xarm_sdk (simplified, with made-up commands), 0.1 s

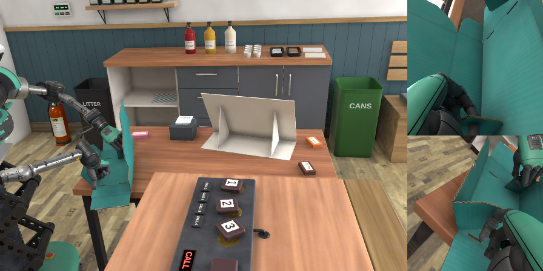R 452 -168 40, -1 -2 -100, 8 100 -2, 29, tips 16 16 107, 16 78 107, 6 44 75, -10 40 67, -21 39 60. L 537 90 34, 49 -1 -87, -36 91 -20, 0, tips 14 -35 106, 20 -49 106, 6 -46 61, -10 -43 56, -22 -42 51. Base. Camera 719 -1450 814, 11 90 -43, 99 -15 -5
right.set_servo_cartesian([452.0, -168.3, 40.4, -178.8, -0.6, 175.2])
right.set_gripper_position(260)
right.move_thumb(15.9, 16.3, 106.8)
right.move_index(16.0, 77.9, 107.0)
right.move_middle(6.1, 43.5, 74.5)
right.move_ring(-9.8, 40.0, 66.6)
right.move_little(-20.9, 39.5, 59.7)
left.set_servo_cartesian([536.6, 89.5, 34.4, -166.8, 26.1, -152.8])
left.set_gripper_position(0)
left.move_thumb(13.5, -34.6, 105.8)
left.move_index(19.9, -48.6, 105.9)
left.move_middle(6.3, -46.2, 61.2)
left.move_ring(-10.0, -43.2, 55.6)
left.move_little(-21.7, -41.6, 50.8)
base.move(0.0, 0.0, 0.0)

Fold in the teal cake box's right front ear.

right.set_servo_cartesian([462.4, -210.3, 47.2, -178.8, -0.6, 170.7])
right.set_gripper_position(259)
right.move_thumb(15.8, 15.9, 106.8)
right.move_index(15.8, 77.1, 106.8)
right.move_middle(6.1, 43.5, 74.6)
right.move_ring(-9.8, 40.0, 66.7)
right.move_little(-20.6, 39.5, 59.7)
left.set_servo_cartesian([539.6, 94.3, 13.1, -167.6, 25.2, -153.1])
left.move_thumb(19.8, -47.7, 96.8)
left.move_index(24.0, -31.0, 92.3)
left.move_middle(6.3, -45.0, 62.4)
left.move_ring(-10.1, -43.5, 55.3)
left.move_little(-20.9, -41.3, 50.8)
base.move(-0.1, 0.0, 0.0)
